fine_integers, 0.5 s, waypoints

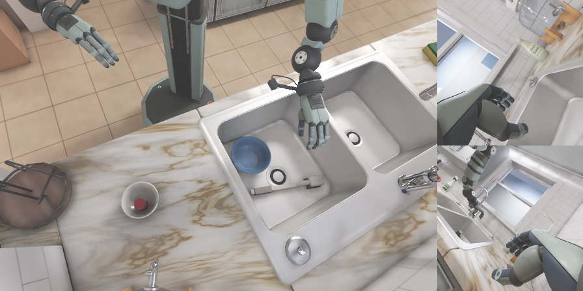R 426 35 1082, 11 63 -77, 39 68 62, 45, tips 13 11 105, 17 68 105, 4 68 106, -10 68 102. L 428 570 1016, 41 29 -86, -79 -36 -49, 44, tips 12 -11 104, 17 -68 106, 3 -68 105, -10 -68 102. Camera 748 376 1528, -40 -3 -92, -31 95 10
42614,3464,108160,-6401,-28560,-10612,4468,1252,1057,10451,1748,6800,10543,373,6770,10565,-1039,6831,10204,42826,57014,101610,-22371,14073,-2729,4415,1228,-1102,10424,1744,-6763,10551,312,-6791,10510,-1047,-6821,10238

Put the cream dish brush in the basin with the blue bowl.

done
